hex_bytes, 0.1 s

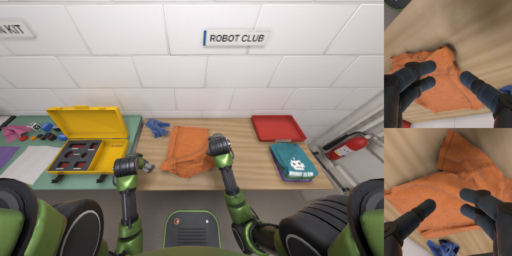R 114 686 377, -14 97 19, -42 11 -90, 30, tips 0 -24 146, 12 23 147, -12 23 147. L -246 703 282, 28 94 21, -75 8 66, 30, tips 0 24 145, 12 -23 146, -12 -23 146. Base. Head 0 52. Camera 856, 0 79 61, 100 0 0

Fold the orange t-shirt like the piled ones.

89081B7D07EE7FB836C228008008008008008008008008007F87FC7EB7F580B84DC31800800800800800800800800800800800800800800
